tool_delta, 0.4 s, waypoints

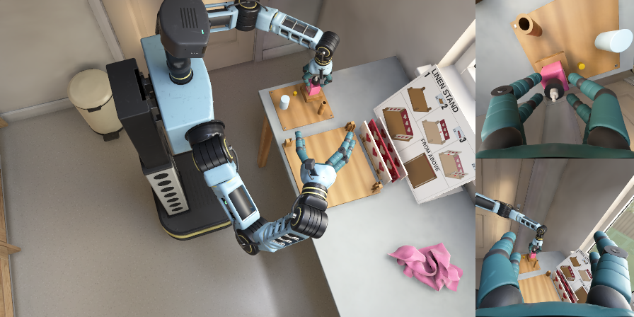R 235 938 419, 26 7 96, 89 -41 -21, 112, tips 19 -66 131, 19 66 131, -19 66 131, -19 -66 131. L 325 1363 868, 1 100 0, -100 1 8, 38, tips 19 27 132, 19 -27 131, -19 -27 131, -19 27 132. Base. Camera 1475, 1 93 36, 100 -1 0

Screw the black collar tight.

R500500500500500500500 L500500500500500399501t500500500i500500500m500500500r500500500 B500500500
